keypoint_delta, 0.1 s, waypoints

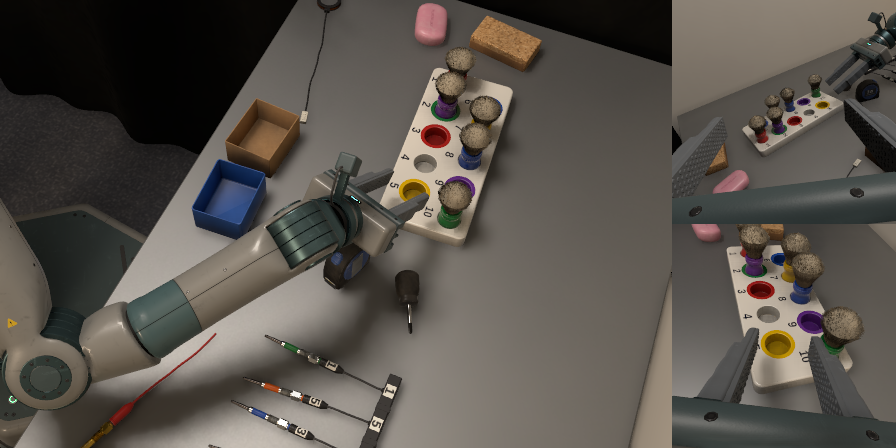R 121 1022 697, 55 54 64, 76 0 -65, 54. L -15 833 1095, 61 26 -74, -78 4 -63, 128. Camera 1107, 2 85 53, 100 -2 0

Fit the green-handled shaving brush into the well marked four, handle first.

R511500464524500489512500476 L501501501
